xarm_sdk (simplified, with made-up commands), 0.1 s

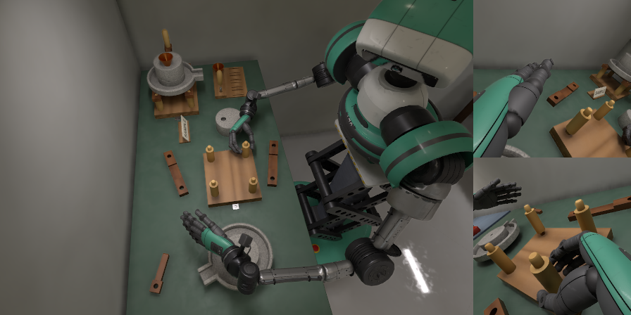R 401 -148 69, -18 88 -44, 97 24 6, 36, tips 15 21 124, 21 72 125, 4 72 125, -12 73 122, -27 75 109. L 547 147 155, -24 -86 -45, -95 29 -5, 29, tips 56 -104 75, 27 -143 98, 5 -153 102, -18 -145 98, -40 -122 85. Base. Camera 548 490 976, -10 -55 -83, -98 17 0
right.set_servo_cartesian([401.3, -148.4, 69.0, 171.7, -63.6, 111.1])
right.set_gripper_position(317)
right.move_thumb(15.2, 21.3, 123.8)
right.move_index(20.8, 72.3, 125.4)
right.move_middle(3.8, 72.0, 125.1)
right.move_ring(-12.2, 72.6, 121.8)
right.move_little(-26.9, 75.1, 109.3)
left.set_servo_cartesian([546.8, 146.6, 155.4, -173.9, -63.4, -112.6])
left.set_gripper_position(261)
left.move_thumb(56.0, -103.6, 74.8)
left.move_index(26.9, -143.1, 97.5)
left.move_middle(4.6, -153.0, 102.2)
left.move_ring(-17.9, -144.9, 97.7)
left.move_little(-39.9, -122.2, 85.5)
base.move(0.0, 0.0, 0.0)

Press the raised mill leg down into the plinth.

right.set_servo_cartesian([403.5, -159.9, 83.7, 171.6, -63.6, 111.2])
right.set_gripper_position(316)
right.move_thumb(15.0, 21.5, 123.8)
right.move_index(20.8, 72.7, 125.4)
right.move_middle(4.0, 71.8, 125.1)
right.move_ring(-12.2, 72.8, 121.8)
right.move_little(-27.0, 75.3, 109.3)
left.set_servo_cartesian([547.8, 138.7, 153.3, -172.3, -60.1, -114.0])
left.set_gripper_position(263)
left.move_thumb(55.7, -103.6, 74.6)
left.move_index(27.0, -143.3, 97.2)
left.move_middle(4.4, -152.8, 102.2)
left.move_ring(-18.1, -145.1, 97.5)
left.move_little(-39.9, -122.6, 84.9)
